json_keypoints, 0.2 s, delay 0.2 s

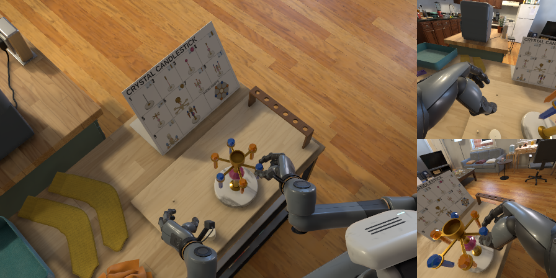R 482 -88 1034, 53 44 -72, 51 -85 -15, 10, tips 16 28 124, 25 66 125, 6 44 67, -13 42 60. L 467 188 1012, 47 -46 -76, -69 -72 1, 50, tips 17 -13 124, 27 -79 125, 6 -80 125, -13 -40 67. Camera 67 270 2229, 43 -20 -88, -48 -88 -4
{"right": {"points": [418.3, -141.4, 1119.8, 474.7, -75.2, 1035.8, 490.2, -101.1, 1031.3], "thumb": [16.3, 28.3, 123.7], "index": [25.3, 66.4, 125.3], "middle": [5.6, 44.0, 67.1], "ring": [-13.4, 41.6, 59.9]}, "left": {"points": [411.1, 243.0, 1103.2, 443.0, 162.9, 1012.8, 491.2, 213.5, 1011.9], "thumb": [17.0, -13.2, 123.6], "index": [26.5, -79.4, 124.7], "middle": [5.6, -79.8, 124.7], "ring": [-13.1, -40.4, 66.7]}}

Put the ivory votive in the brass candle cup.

{"right": {"points": [418.4, -141.6, 1120.0, 472.6, -71.9, 1036.4, 492.3, -104.7, 1030.8], "thumb": [16.3, 22.3, 123.7], "index": [25.3, 71.4, 125.3], "middle": [5.6, 44.0, 73.2], "ring": [-13.4, 40.6, 65.0]}, "left": {"points": [411.1, 243.0, 1103.2, 443.0, 162.8, 1012.8, 491.3, 213.5, 1011.9], "index": [26.1, -79.6, 124.7], "ring": [-13.3, -40.4, 66.8]}}
